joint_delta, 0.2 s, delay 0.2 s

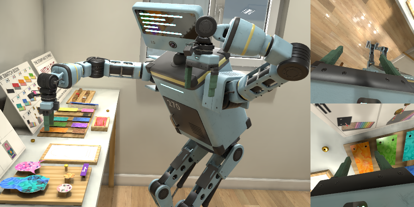R joints 127 33 -101 63 -83 84 60, 654 -286 839, 0 0 -100, -52 -86 0, 70. L joints 33 122 37 117 -43 103 -137, 327 338 1135, 0 0 -100, 0 -100 0, 110. Torso joints 328. Base. Camera 1059 1113 1378, -56 -78 -28, -82 56 7

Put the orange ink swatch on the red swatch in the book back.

R486501500498495484498479 B500500500
